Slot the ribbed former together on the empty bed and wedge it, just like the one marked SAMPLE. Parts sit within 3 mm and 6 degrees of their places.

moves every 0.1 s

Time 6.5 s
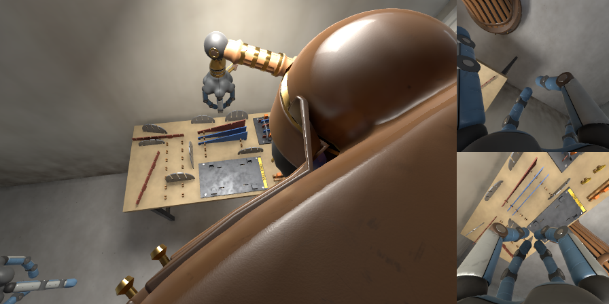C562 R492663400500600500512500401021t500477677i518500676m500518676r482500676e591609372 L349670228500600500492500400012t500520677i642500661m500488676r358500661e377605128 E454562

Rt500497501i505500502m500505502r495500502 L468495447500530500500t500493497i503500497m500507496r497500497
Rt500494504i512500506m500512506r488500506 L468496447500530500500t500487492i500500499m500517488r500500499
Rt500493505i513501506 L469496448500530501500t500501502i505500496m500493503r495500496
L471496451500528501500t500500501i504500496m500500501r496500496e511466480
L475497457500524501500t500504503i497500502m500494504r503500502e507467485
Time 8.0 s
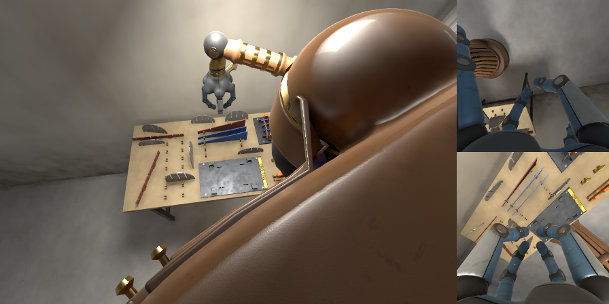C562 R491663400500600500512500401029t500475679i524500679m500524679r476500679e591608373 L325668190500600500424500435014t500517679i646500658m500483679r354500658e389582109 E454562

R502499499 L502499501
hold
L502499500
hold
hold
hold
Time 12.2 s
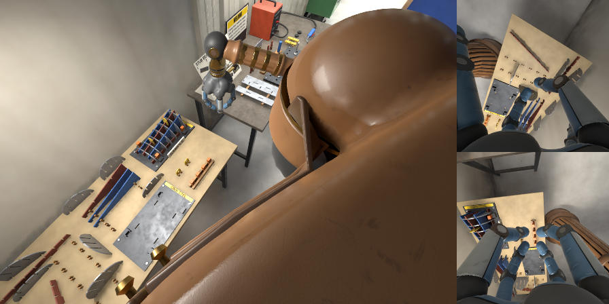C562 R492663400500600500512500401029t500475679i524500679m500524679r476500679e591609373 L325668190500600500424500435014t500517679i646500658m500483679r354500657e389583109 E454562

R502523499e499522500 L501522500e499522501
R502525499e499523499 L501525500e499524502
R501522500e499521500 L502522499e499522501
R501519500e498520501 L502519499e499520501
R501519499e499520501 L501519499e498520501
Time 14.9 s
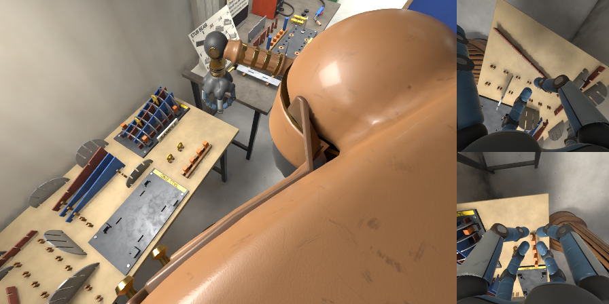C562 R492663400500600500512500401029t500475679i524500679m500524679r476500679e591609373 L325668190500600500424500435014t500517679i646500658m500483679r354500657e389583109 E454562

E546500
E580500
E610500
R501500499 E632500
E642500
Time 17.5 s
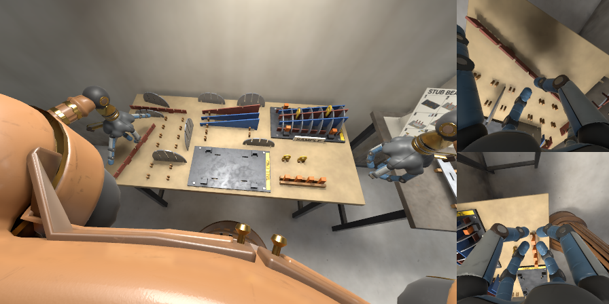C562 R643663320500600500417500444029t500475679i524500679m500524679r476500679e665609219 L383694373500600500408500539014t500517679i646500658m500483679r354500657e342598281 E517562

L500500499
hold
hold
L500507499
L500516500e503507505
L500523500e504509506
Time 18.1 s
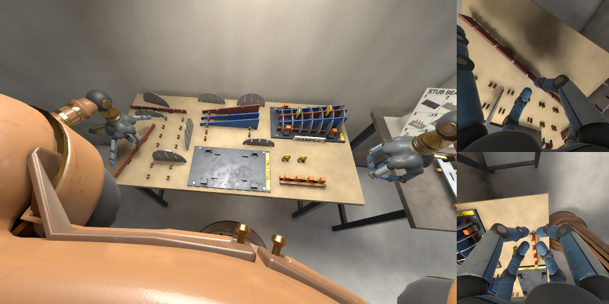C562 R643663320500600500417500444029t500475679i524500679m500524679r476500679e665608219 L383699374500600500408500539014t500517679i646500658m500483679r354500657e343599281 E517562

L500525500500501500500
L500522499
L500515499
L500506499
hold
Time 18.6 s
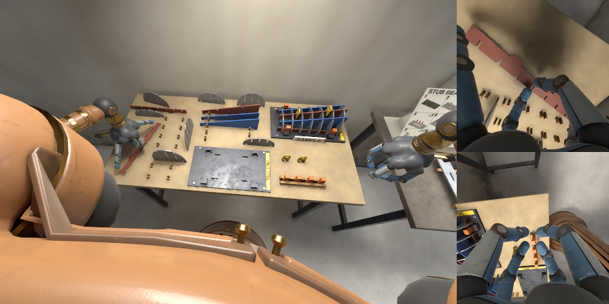C562 R643663320500600500417500444029t500475679i524500679m500524679r476500679e665608219 L383708374500600500408500539015t500517679i646500658m500483679r354500657e345604282 E517562

hold
hold
hold
L500493499
L500485499
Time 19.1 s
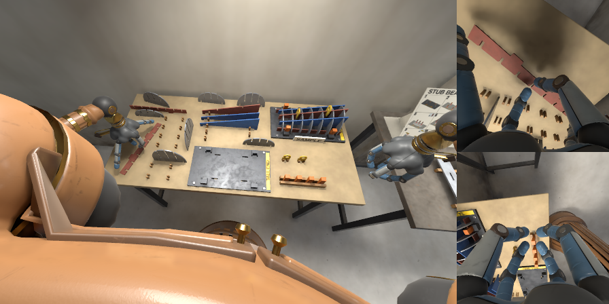C562 R643663320500600500417500444029t500475679i524500679m500524679r476500679e665608219 L383706374500600500408500539014t500517679i646500658m500483679r354500657e345603282 E517562

L500475499
L500470498
L500474499
L500484499
L500492499
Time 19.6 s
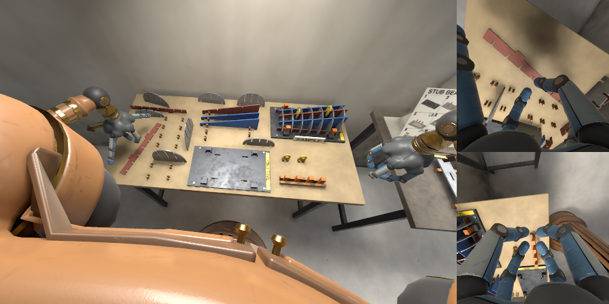C562 R643663320500600500417500444029t500475679i524500679m500524679r476500679e665609219 L383694374500600500408500539014t500517679i646500658m500483679r354500657e342597281 E517562

hold
hold
hold
hold
L500498505501494500500
L501497512501488500500
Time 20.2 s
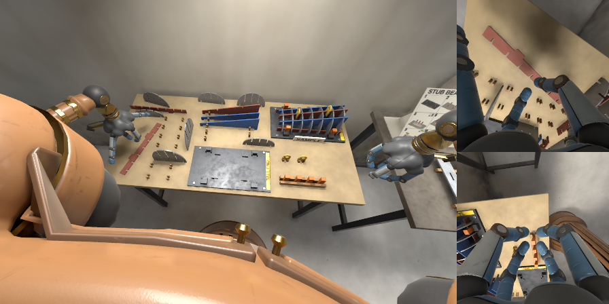C562 R643663320500600500417500444029t500475679i524500679m500524679r476500679e665609219 L383694376500600501406500533014t500517679i646500658m500483679r354500657e343598282 E517562

L501496520501480500500
L501495526501472500500
L502495529501469499500e509511523
L502495530501469499500
L501494530501470500500
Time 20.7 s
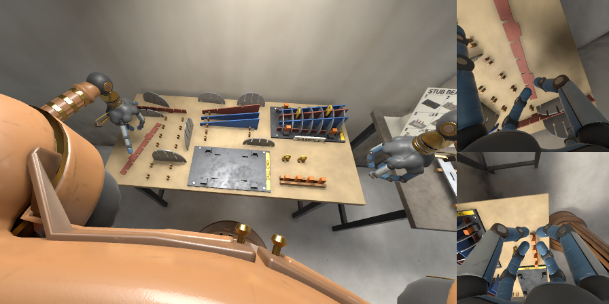C562 R643662320500600500417500444029t500475679i524500679m500524679r476500679e665608219 L384691391501600502402501480014t500517679i646500658m500483679r354500657e347603291 E517562

L502494531502470500500
L502494530502469500500
L502495530502469499500e513508524
L501494530502469499500e513505525
L502494530502469499500e514506525
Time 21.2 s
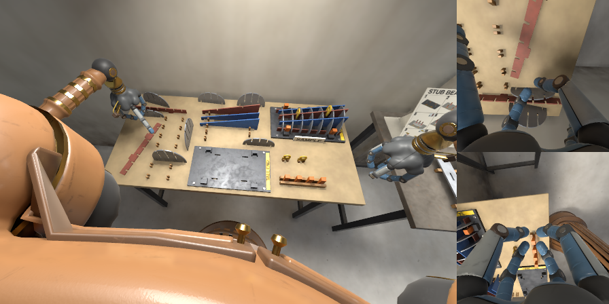C562 R643663319500600500417500444029t500475679i524500679m500524679r476500679e665608218 L384689408501600504430503428014t500517679i646500658m500483679r354500657e353608304 E517562

L502495530502470499500e514505525
L502495530502470499500
L502494530502469499500
L502495529501470499500
L501502523501477499500
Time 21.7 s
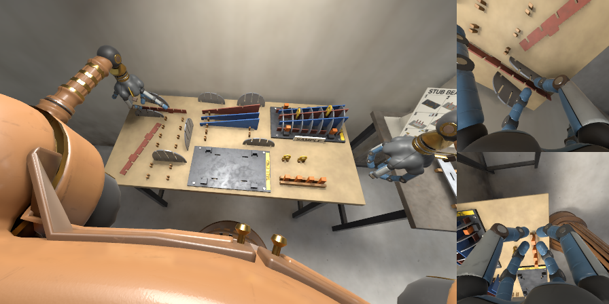C562 R643662319500600500417500444029t500475679i524500679m500524679r476500679e665608218 L385687425501600505480505402014t500517679i646500658m500483679r354500657e362610318 E517562

L501508516502484499500e511503514
L500509507502491500500
L500507501
hold
hold
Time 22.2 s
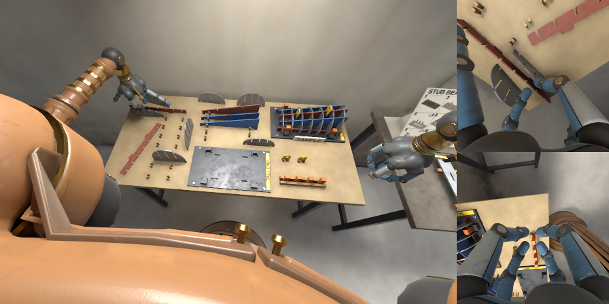C562 R643662319500600500417500444029t500475679i524500679m500524679r476500679e665608218 L385691428500600507492507401014t500517679i646500658m500483679r354500657e365612321 E517562

L500499499
hold
L500500498
L500507498
L500514499
L500522499
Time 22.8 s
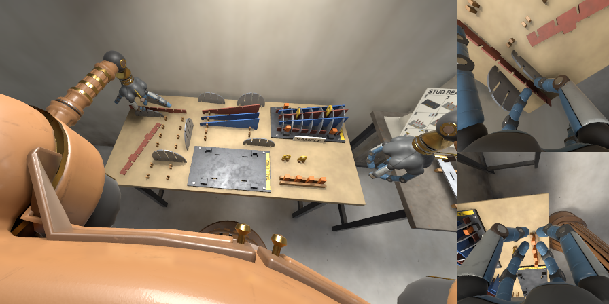C562 R643662319500600500417500444029t500475679i524500679m500524679r476500679e665608218 L385694428500600507491507401014t500517679i646500658m500483679r354500657e366614321 E517562

L499525499
L500522498
L500515498
hold
L500501498
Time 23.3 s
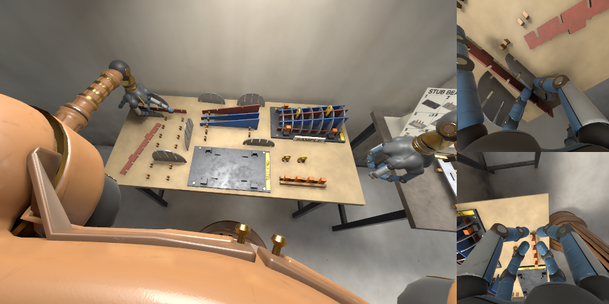C562 R643662319500600500417500444029t500475679i524500679m500524679r476500679e665608218 L385704428500600507491507401014t500517679i646500658m500483679r354500657e369618321 E517562

L500499498
hold
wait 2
L500500499t500495500m500505500
hold
Lt500495500m500505500
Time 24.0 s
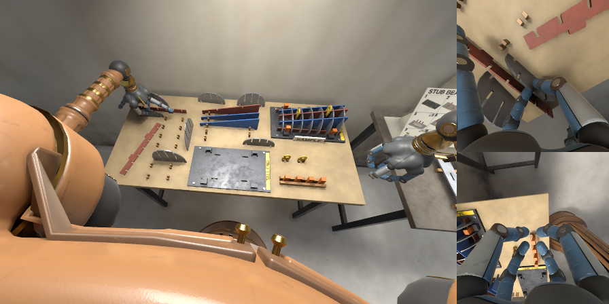C562 R643662319500600500417500444029t500475679i524500679m500524679r476500679e665608218 L385705428500600507491507401006t500512679i646500658m500487679r354500657e369618321 E517562

Lt500495500m500505500
Lt500495500m500505500
Lt500499499m500502499
Lt500489493i497500502m500517489r503500503
Lt500479485i494500505m500532476r507500506
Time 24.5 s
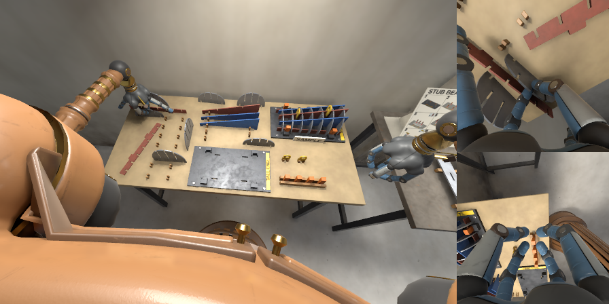C562 R643662319500600500417500444029t500475679i524500679m500524679r476500679e665608218 L385705428500600507491507401000t500509679i644500659m500490679r355500659e369618321 E517562

Lt500471478i492500506m500540466r507500506
Li492500506r508500506
L500497499t500473480i492500506r508500506
L500495499i492500505r508500506e499495503
L500488499i492500505r508500505
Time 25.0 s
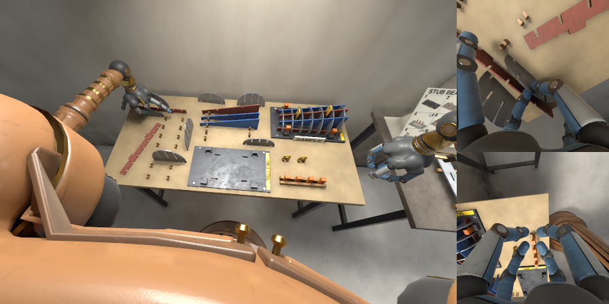C562 R643662319500600500417500444029t500475679i524500679m500524679r476500679e665608218 L385704428500600507491507401000t500508678i631500668m500491678r368500668e369618321 E517562

L500482498500501500500i492500505r508500505
L496478493500507500500i492500505r508500505
L493477488499515500500i491500505r508500504
L489484483499523500500i491500504
L486493480499527500500i493500504r504500502e486490488
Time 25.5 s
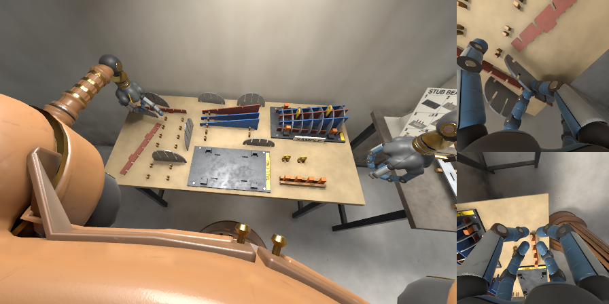C562 R643662319500600500417500444029t500475679i524500679m500524679r476500679e665608218 L381695422502600506465506406000t500508678i619500675m500491678r380500675e363613316 E517562

L485498478499529500500r505500502e486490487
L486499478499530500500e488492487
L485498478499530500500e489492487
L485498478499529500500e489492487
L486498478499529500500e490492487
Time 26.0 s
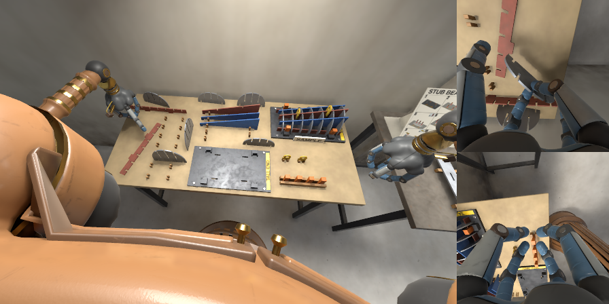C562 R643662319500600500417500444029t500475679i524500679m500524679r476500679e665608218 L373695411504600503420505440000t500508678i616500677m500491678r384500677e355609307 E517562

L486498478500529500500e490492487
L485497478500529500500e490491486
L486498478500529499500e491493488
L486498479500529499500e491492487
L486499479500528499500
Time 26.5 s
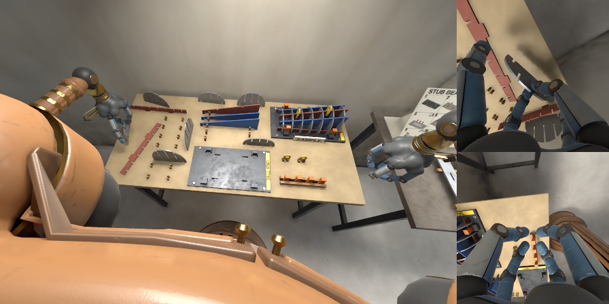C562 R643662319500600500417500444029t500475679i524500679m500524679r476500679e665608218 L365695399505600501400506492000t500508678i616500677m500491678r384500677e350605298 E517562

L490506484499521500500
L494514490499512500500
L498514496500505500500
L500507498
L501501498500500500500
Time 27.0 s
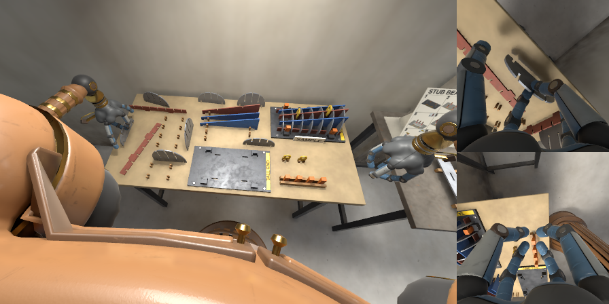C562 R643662319500600500417500444029t500475679i524500679m500524679r476500679e665608218 L363701396506600499401506508000t500508678i616500677m500491678r384500677e349606295 E517562

hold
L500498499
hold
hold
L501500499
L500502499
